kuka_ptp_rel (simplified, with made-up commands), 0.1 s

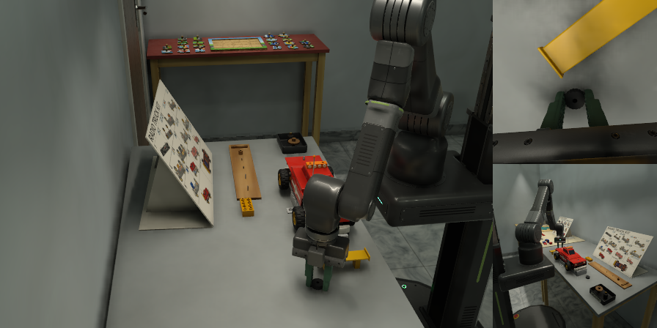R joints -50 53 96 0 31 -10, 403 311 15, 0 0 -100, -87 50 0, 27. Torso joints 446. Base. Camera 673 1165 776, -11 -88 -47, -99 13 0

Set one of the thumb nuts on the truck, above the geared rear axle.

PTP_REL {A1 0.15, A2 -1.90, A3 0.73, A4 -0.02, A5 1.23, A6 -2.13}
GRIP(21.1)
